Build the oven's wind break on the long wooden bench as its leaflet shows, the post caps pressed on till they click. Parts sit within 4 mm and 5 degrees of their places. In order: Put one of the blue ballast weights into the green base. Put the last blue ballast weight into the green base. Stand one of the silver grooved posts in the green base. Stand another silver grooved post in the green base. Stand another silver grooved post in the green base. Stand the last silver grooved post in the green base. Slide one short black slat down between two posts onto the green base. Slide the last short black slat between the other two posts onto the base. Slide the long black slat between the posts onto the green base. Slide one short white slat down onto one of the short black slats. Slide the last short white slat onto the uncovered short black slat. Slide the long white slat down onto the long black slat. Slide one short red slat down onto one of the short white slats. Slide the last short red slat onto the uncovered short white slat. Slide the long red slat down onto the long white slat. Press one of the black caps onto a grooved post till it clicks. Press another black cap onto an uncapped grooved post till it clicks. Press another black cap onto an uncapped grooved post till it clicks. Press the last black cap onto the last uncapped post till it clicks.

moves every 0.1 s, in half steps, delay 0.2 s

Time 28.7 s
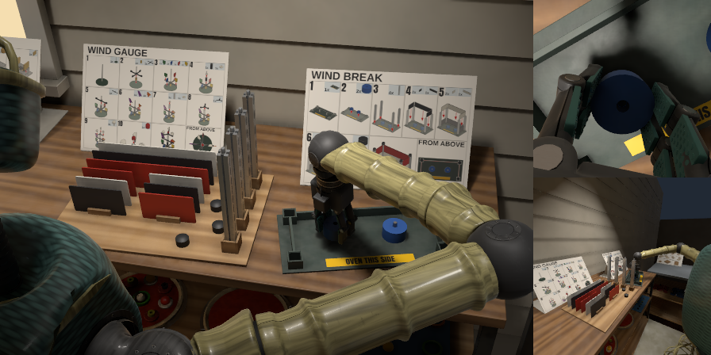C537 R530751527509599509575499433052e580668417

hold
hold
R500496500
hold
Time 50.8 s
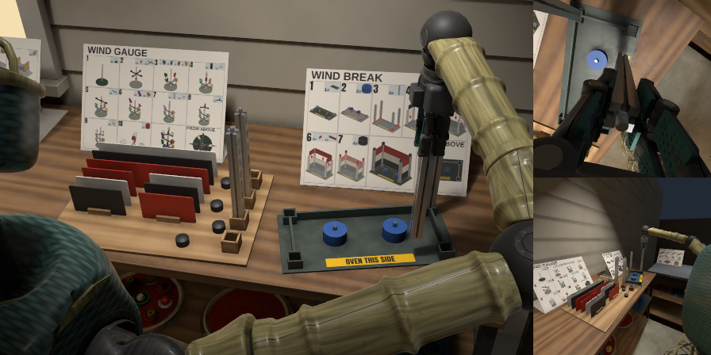C537 R579682513499600500503500400023e580649395

R548516499
R519520499501498497500
R501512502
R497502502
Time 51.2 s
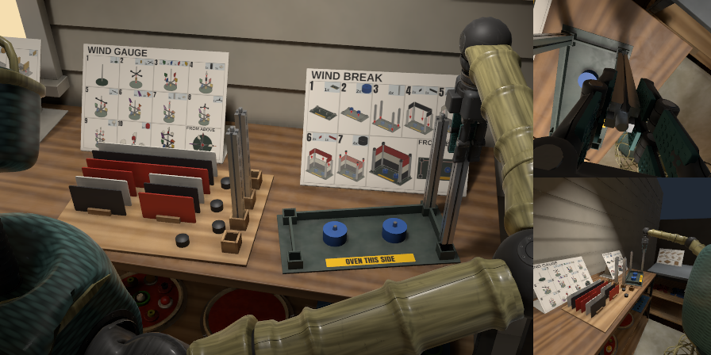C537 R591686512500600499505499400023e580651394

hold
hold
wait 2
R496496501
R494496499
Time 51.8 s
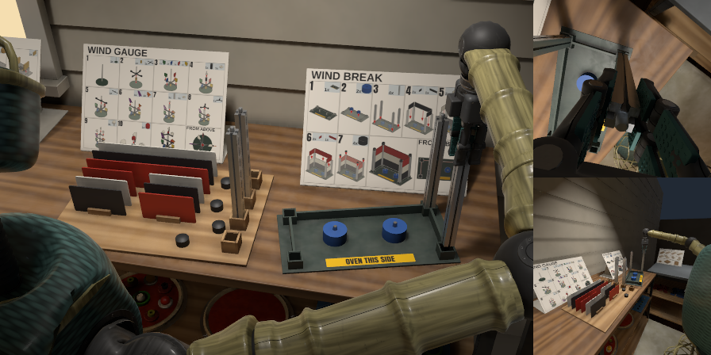C537 R591687512500600499506499400023e580652394

hold
hold
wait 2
R497502499
R497506499
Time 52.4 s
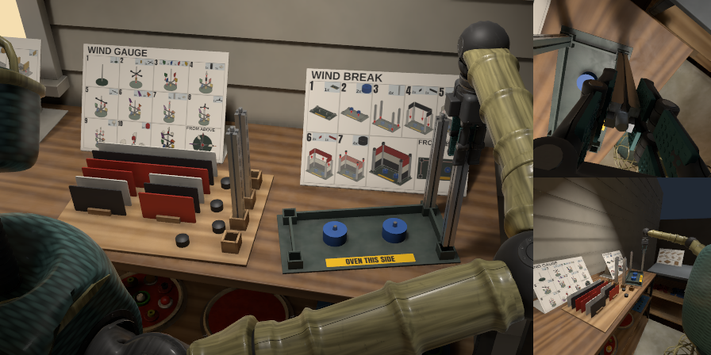C537 R591686512500600499506499400023e580651394

R497508499
R498508501
R498508501
R497508499
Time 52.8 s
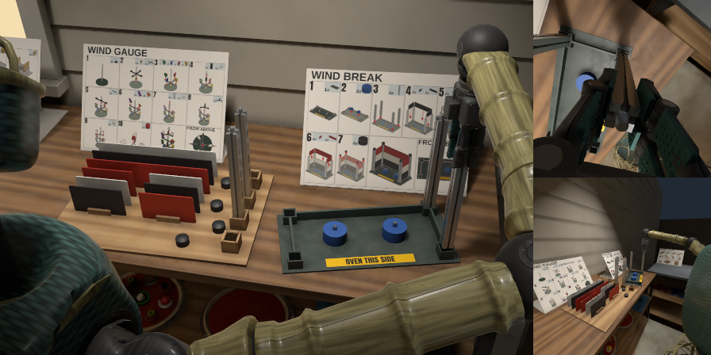C537 R591688512500600499506499400023e581652394

R497508499
R500508500
R500510500
R498510501
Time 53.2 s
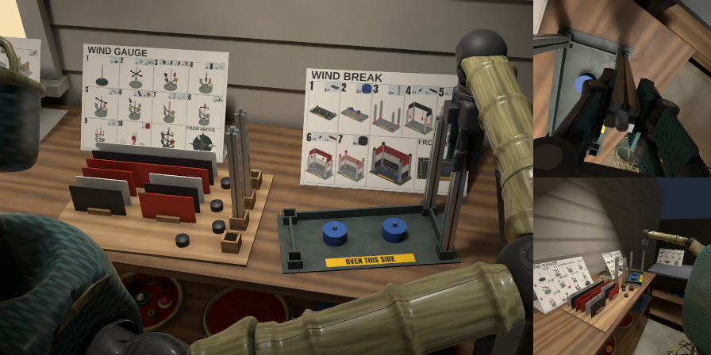C537 R591691512500600499506499400023e581653393

R497508499
R497508499
R500508500
R500508500
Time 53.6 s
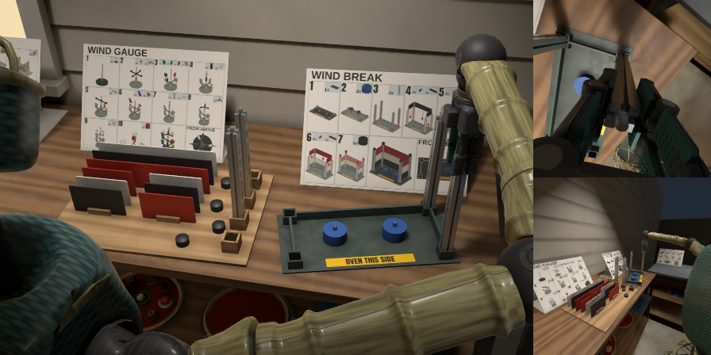C537 R591694512500600499506499400023e581654393

R498506501
R497504499
hold
hold
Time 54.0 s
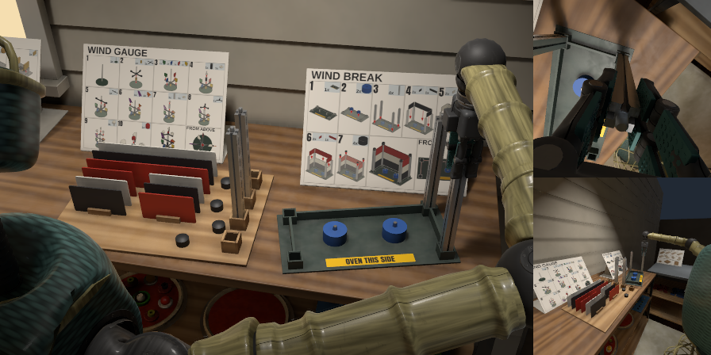C537 R591695512500600499506499400023e581654393

hold
R498498501500500500520
hold
hold
hold
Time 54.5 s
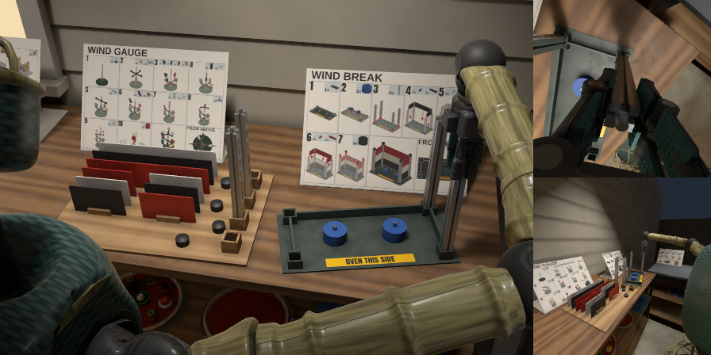C537 R591695512500600499506499400038e581654393

hold
hold
R497486499
R497470499
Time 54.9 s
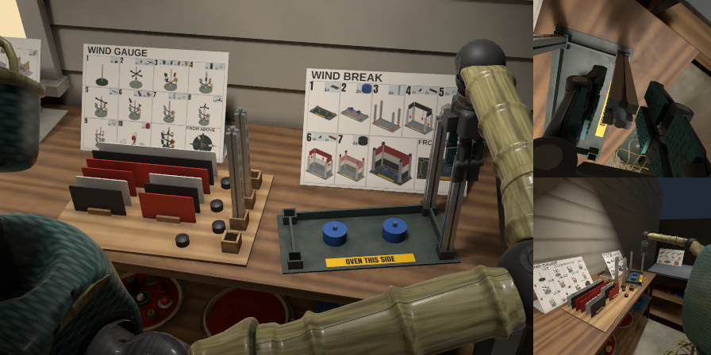C537 R591695512500600499506499400044e581654393

R498444501
R494422502
R473414511e488470522
R447422521500502500503
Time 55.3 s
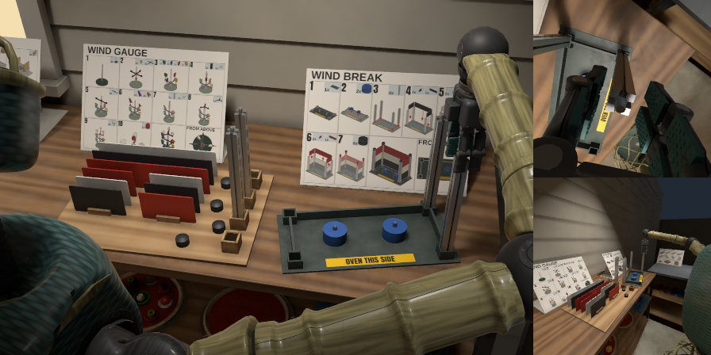C537 R590682512500600500506500400044e580650394

R422452535500506500500
R405480542500508500500
R399496543498506501500
R399500543498506501500
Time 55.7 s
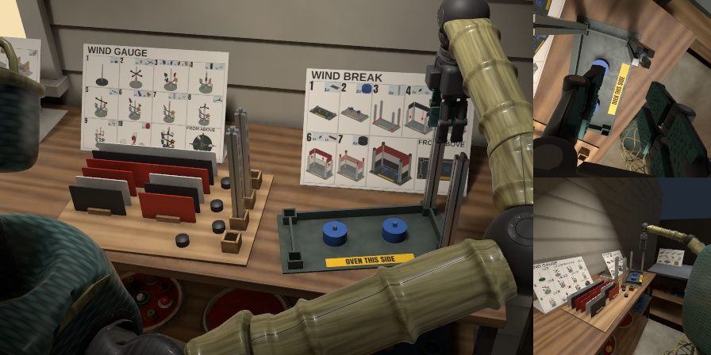C537 R576673518500600500502500400047e577644401

R397500544500506500500
R396500543500506500500e483488550
R398498542500506500500e479486552
R399500543501506502500
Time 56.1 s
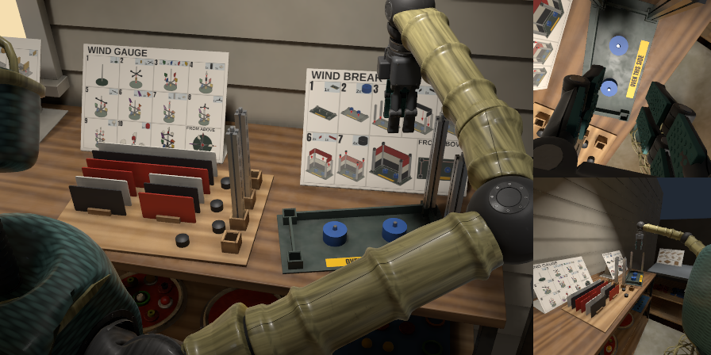C537 R551673529501600499497499400047e573640411

R399498543501506502500
R396498543501506502500
R399498543500508500500
R399498543500508500500
